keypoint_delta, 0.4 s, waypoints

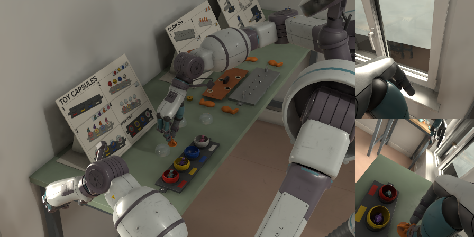R -32 1003 1515, -3 100 3, -65 0 -76, 0, tips 21 46 153, 24 71 155, 9 55 82. L -321 976 1124, -11 87 49, 97 -1 23, 40, tips 22 -17 153, 22 -99 155, 8 -54 92. Camera 1113, 0 53 85, 100 1 0

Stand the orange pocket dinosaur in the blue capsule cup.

R528504505507501495495501512t501507498i501493498m500500500 L500500500495500498504500500t500500500i500500500m500500499
